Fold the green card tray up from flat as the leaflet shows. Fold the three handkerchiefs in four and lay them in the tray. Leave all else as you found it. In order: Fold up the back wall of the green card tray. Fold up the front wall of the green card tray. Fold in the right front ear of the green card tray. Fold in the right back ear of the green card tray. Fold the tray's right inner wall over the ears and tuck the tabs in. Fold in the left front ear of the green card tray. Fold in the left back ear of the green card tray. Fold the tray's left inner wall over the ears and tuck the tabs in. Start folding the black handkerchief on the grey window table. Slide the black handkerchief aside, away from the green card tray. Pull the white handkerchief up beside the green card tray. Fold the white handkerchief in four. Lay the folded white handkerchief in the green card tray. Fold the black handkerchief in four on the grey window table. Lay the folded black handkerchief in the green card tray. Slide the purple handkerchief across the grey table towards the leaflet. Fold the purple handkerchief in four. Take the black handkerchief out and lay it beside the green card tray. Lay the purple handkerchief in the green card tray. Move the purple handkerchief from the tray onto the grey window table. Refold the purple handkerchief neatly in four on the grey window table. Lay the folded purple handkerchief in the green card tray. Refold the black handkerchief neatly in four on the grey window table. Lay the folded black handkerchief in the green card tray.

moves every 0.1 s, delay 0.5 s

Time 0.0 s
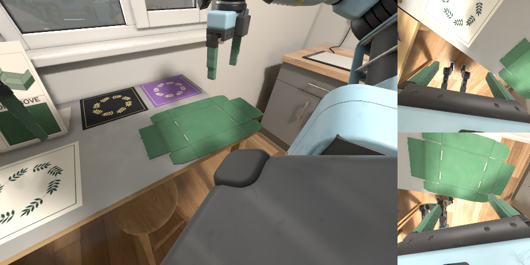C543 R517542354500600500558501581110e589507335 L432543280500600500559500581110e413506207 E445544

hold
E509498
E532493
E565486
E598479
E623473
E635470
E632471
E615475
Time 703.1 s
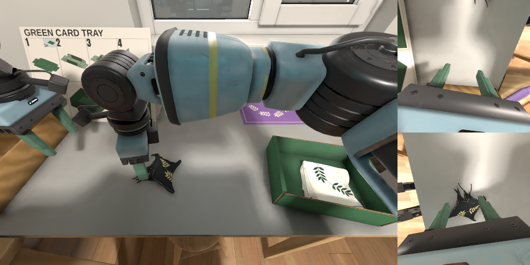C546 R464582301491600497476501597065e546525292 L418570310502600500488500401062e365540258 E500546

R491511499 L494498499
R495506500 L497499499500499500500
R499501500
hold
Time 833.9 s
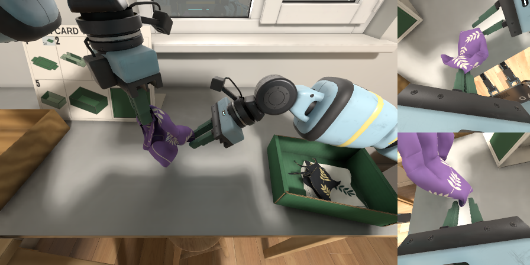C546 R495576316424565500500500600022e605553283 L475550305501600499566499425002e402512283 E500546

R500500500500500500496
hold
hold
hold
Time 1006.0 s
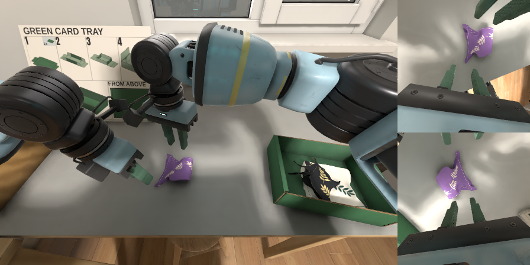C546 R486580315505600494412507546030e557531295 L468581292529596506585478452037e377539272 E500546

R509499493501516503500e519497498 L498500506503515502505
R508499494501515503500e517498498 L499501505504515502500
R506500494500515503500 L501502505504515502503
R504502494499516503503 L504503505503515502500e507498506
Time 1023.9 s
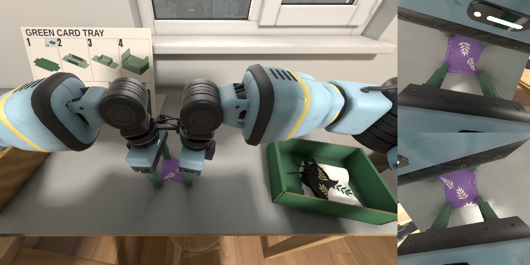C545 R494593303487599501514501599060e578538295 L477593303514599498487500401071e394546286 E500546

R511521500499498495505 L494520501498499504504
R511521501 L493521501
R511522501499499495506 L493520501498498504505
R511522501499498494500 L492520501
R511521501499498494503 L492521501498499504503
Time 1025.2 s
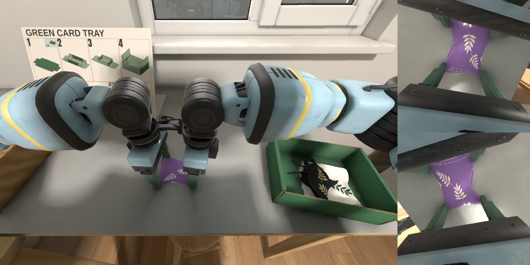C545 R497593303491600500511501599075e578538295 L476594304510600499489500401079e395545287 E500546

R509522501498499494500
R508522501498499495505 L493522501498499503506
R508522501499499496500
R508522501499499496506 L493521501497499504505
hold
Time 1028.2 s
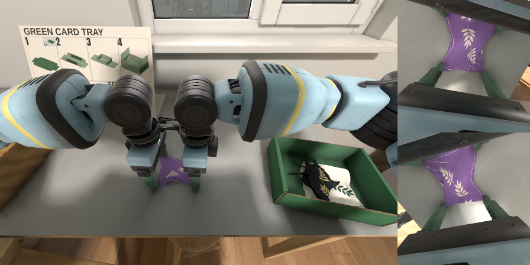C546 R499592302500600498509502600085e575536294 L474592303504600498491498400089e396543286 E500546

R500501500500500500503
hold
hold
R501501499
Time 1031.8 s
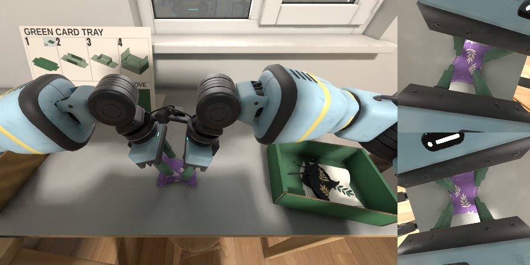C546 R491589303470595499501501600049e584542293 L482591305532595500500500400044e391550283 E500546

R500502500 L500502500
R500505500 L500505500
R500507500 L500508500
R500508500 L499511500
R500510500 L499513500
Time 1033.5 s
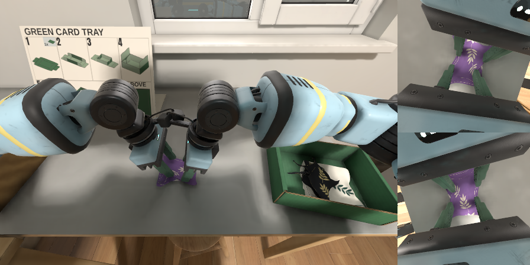C545 R491591303469595499501501600049e584544293 L482592306533595500500500400044e390550283 E500546

hold
R501519501 L499519500498501502500
R502519501 L498519500497501503500
R503520502499500498504 L497520500496501503505
L497520499497500503500
R503521501499500497505 L497521499497500503508
hold
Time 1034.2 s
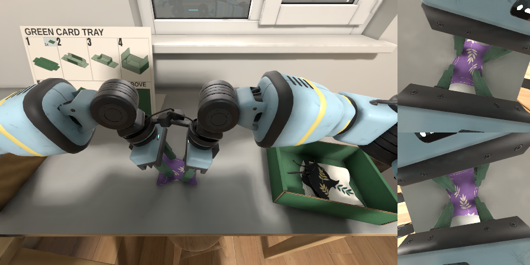C545 R491591303468595499501502600049e584545294 L482592306533595500500500400044e391550284 E500546

R504521501499499497504 L496521501497500503505
hold
R504521500499500497505 L496521501497499503506
R504522500499500496500
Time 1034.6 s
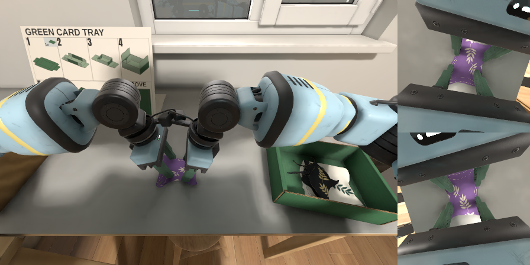C545 R491592304468595499501501600052e584545294 L482592306531595500499500400048e391550284 E500546

R504522500499500496506 L496521502497500503505
hold
R504521500499500496504 L496520502497499503505
hold
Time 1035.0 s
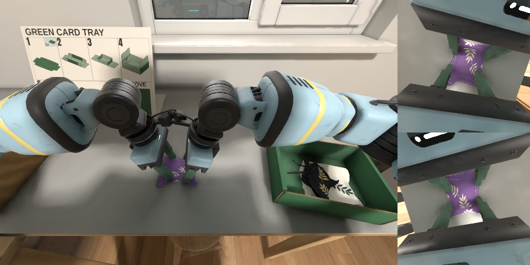C545 R491592304468595499501501600060e584545294 L482592306530595499499500400056e392550284 E500546

R505522500 L495521502
hold
hold
R505521499 L495520503
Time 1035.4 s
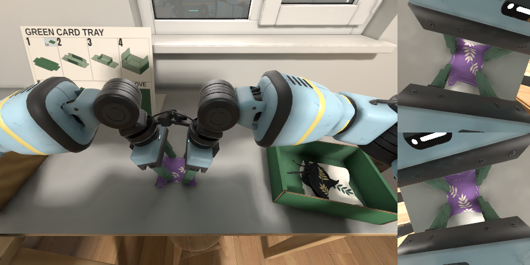C545 R491592304469595499501501600064e584545294 L482592306529596499499500400060e392549285 E500546

L494520504
R505520499
R505519499499499497490 L494519504497499503490
R505518499499499497490 L495518504497499503490
R505516500499500496505 L495516502497499503505
R504515501499500496509 L496515501
R503513500 L496514503
R503512500 L496513503
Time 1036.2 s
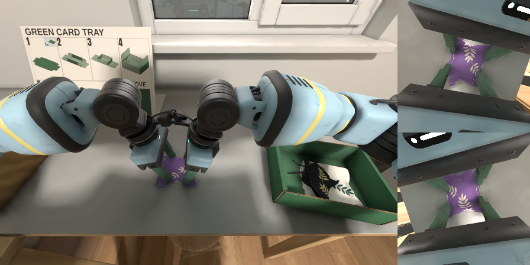C545 R491592304469595499501501600065e584545294 L482592306530596499498500400061e392549284 E500546

R503511500 L496512503
R503509500 L496510503
R503508500 L496509503
R503505500 L496506503
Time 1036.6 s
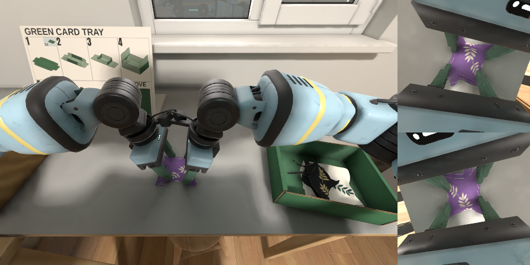C545 R491591304470595499501501600063e584544294 L481592306529596499498500400059e392549284 E500546

R503502500 L496503502
R502497500 L497498502
R503492500500500499505 L497493501498499502507
R507488500501500496500 L493489499499499505500
R513488501501500492503 L487488497500500508505
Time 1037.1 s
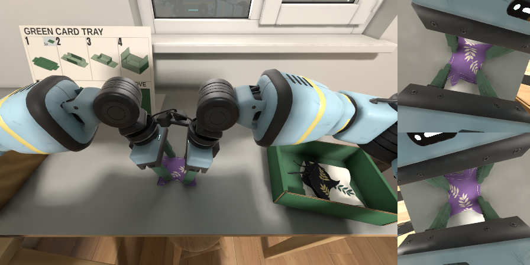C545 R492591303471596499501502600064e584544293 L481592305528596499498499400059e392549284 E500546

R516490501501500490500 L484490496500500510500
R516493501500500491500 L485494497500500509500
R510497501500500494500 L492497498500500506500
hold
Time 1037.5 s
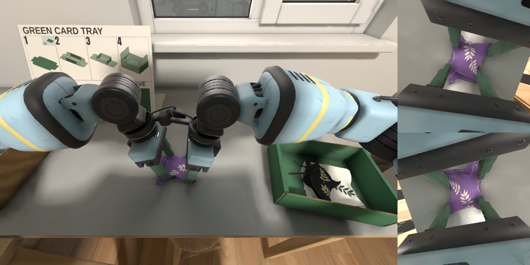C546 R493589303472596498500502600069e584543293 L480590305527596497499497400067e392548284 E500546

hold
hold
R492499500499501501492 L506500500501503497490
R485499501499501502487 L511500500502505495483
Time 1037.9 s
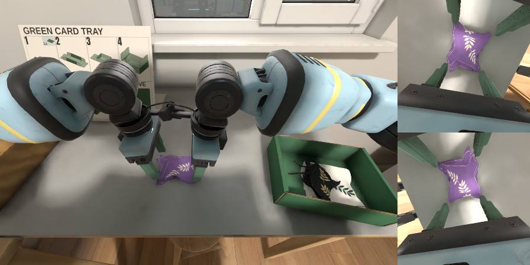C546 R499585303484599499500501600072e584537293 L474586304514599498500498400072e393543284 E500546

R485504502500502502500 L510504500501504496500
R490509502500502502500e495501501 L507508500500503498500
R496510501e497503501 L503510500
R499509500e500504500 L501510500e499502500
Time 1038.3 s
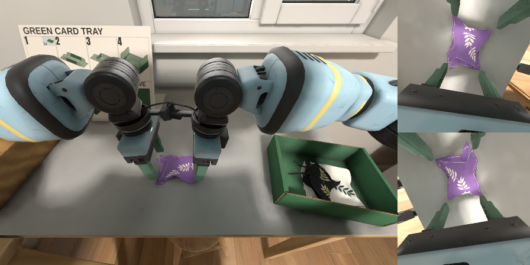C546 R500585303486599500501501600072e583536293 L474586304512599498500498400072e393542285 E500546

R500509500 L500509500
R500507500 L500506501
R500507500 L499507500
R500505500 L500506500
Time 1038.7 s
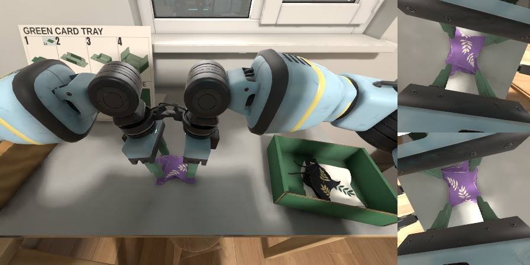C546 R494586304484599499503501600059e579537294 L477587304517599498494499400055e394544285 E500546

R500503500 L500503500
hold
hold
L500501500
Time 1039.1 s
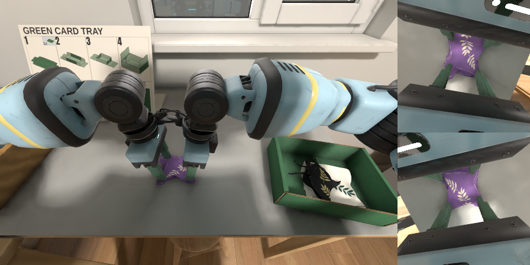C546 R494590304483599499503502600059e579539294 L478591304517598498494499400055e394545285 E500546

R500503500 L500504500
R500506500 L500506500
R500508500 L500509500
R500510500 L500511500
R500513500 L500513500
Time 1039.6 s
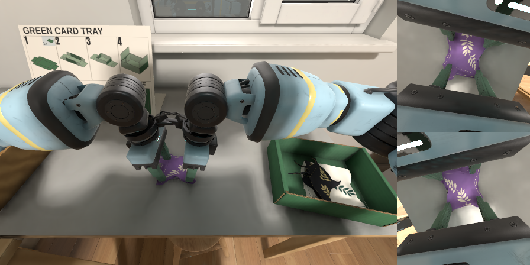C546 R494591304483599499503501600059e579539294 L478592304517598498494499400055e394546285 E500546

R500514500 L500515500
R500515500
hold
hold
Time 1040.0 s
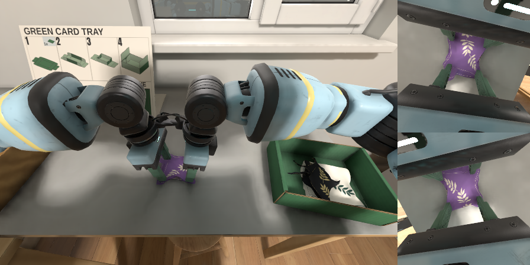C545 R494592304483599500503501600059e579540294 L478593305517598499494500400055e394547285 E500546

R501517500 L500517500
R502518500500500499500 L499518500
R502519500499500498504 L499519499499500501504
R503520500 L498520499499500502500
R503521501500500497504 L498520499498500503506
R504521501 L497520499
R504521500499499496504 L497521500499499502504
L496521500499499503500
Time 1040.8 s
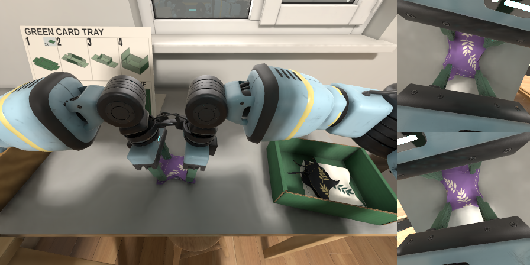C545 R494592305483598500503501600059e579541295 L478593305518598499494500400055e394547286 E500546

R505521500499500496504 L496521499498499503504
L495521499499499503500
R505521500499499496505 L495521500499499503504
R506522500499499496500 L495521500498499504500
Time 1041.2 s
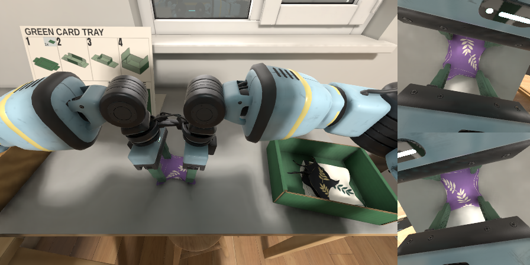C545 R494592305484599500504501600064e579540295 L478593305516599499494500400060e394547286 E500546

R507521500499500496504 L495521500499499503503
L494521500
R506521500
L494522500499500503500
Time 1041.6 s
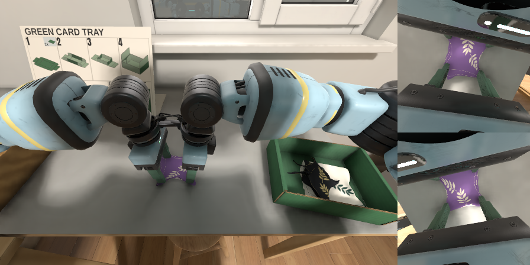C545 R494592305487599499503501600068e578540295 L477593305514599500495501400066e395546287 E500546

hold
hold
R507522500499500497503 L493522499498499503503
R509522500499500496500 L491522499497499504500
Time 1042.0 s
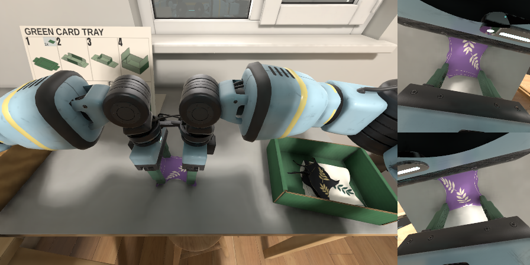C545 R495592305489599499503501600073e577540295 L477593305512599500495500400069e396546287 E500546

R510523500499500496505 L490522499496499505504
R510523500499499496500 L490522500496498505500
R510523501499499495505 L490523500496498504503
R510523501 L490523500496498504500
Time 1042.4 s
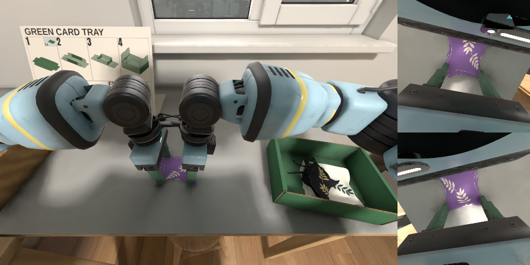C545 R495592305488599499503501600073e577540295 L477593305511599500495500400069e396546287 E500546

R510523501499500495505 L490523500496498505504
R511523501499500494500 L489523500
R510523501499500494504 L489522501495498504503
R510523501 L489522501
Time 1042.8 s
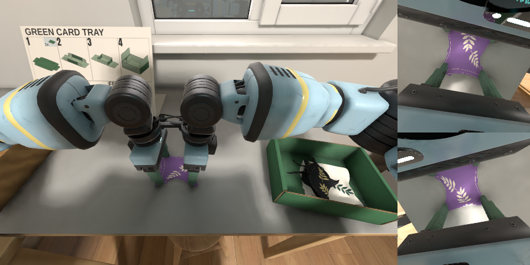C545 R495592305489599499503501600076e577540295 L476593305509600500496500400073e396545287 E500546

L490523501496498504500
hold
hold
R508522502499500497500 L491522502
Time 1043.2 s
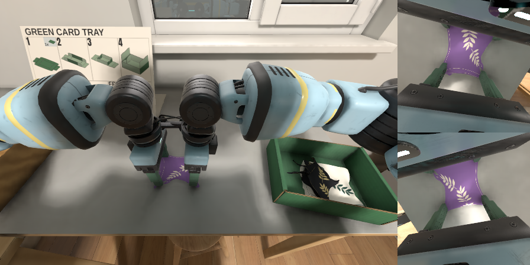C545 R496592305491600499503501600080e577539295 L475593305507600500497500400077e396545288 E500546

R508522502499500498500 L491522502495498502497
R506521502 L492521502
R505520502499500498497 L493520502495498501500
R505518502499500499500 L494518501
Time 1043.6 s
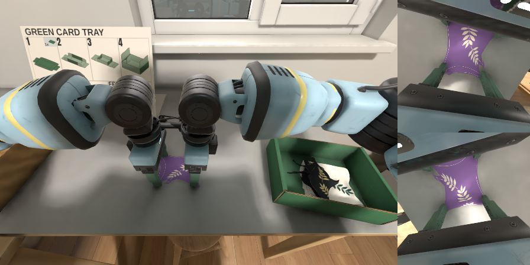C545 R497592305493600499503501600082e577539295 L475593304506600500497500400078e396545288 E500546

R504517502 L495517501
R503515502 L495516501
R503513502 L495514501496498501503
R503512502499500499500 L495513501496498501503
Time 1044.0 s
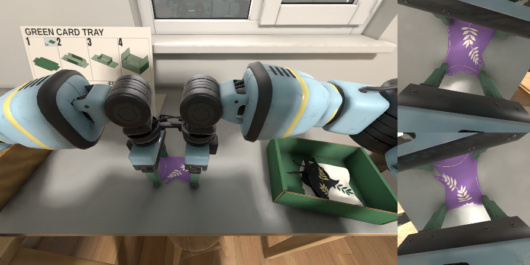C545 R497592305492600499503501600082e577539295 L475593305506600500496500400075e396545287 E500546

R503511502499500499503 L495511501
R503509502 L495510501
R503507501 L495508502
R502504501 L496506501
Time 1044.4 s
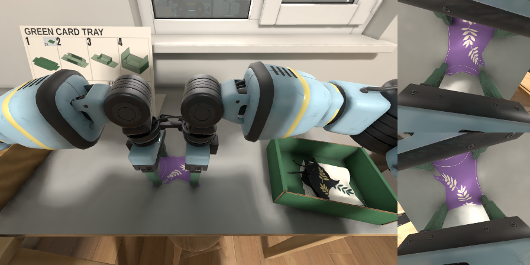C545 R497592305491600499503501600078e578539295 L475593305507600500497500400075e396545287 E500546

R502501502 L497502501
R501496501 L498498500497499501497
R502491501 L498493500
R506485500500500502500 L494485500499500498500
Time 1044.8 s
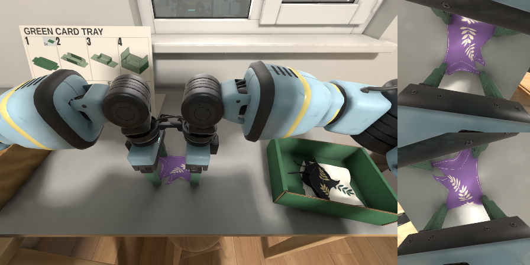C545 R497592304491600499503501600080e578539295 L475593304507600500497500400077e396545287 E500546

R510483500500500504500 L490482500499500496500
R507489500 L493489499
R503496500 L497497500
hold
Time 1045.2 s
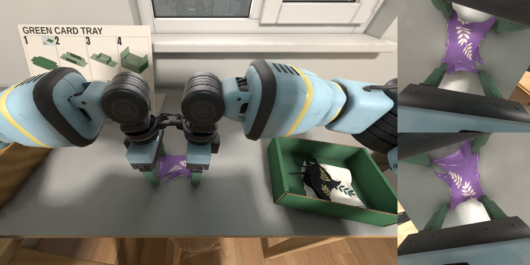C546 R498590304492600499503502600081e578538294 L474592304506600497498497400075e396544286 E500546

R500501500 L500501500500500500503
hold
hold
hold
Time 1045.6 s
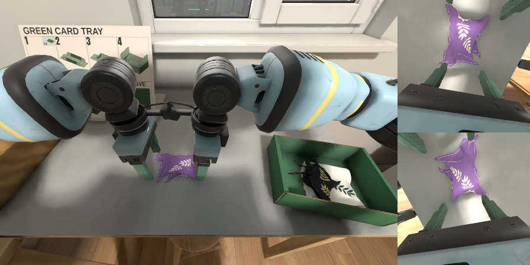C546 R501585304489599499503502600081e583537293 L471586304509599496498496400075e392543284 E500546

hold
R500501500 L500500500
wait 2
R507495499500500500495
R516487498500501499486
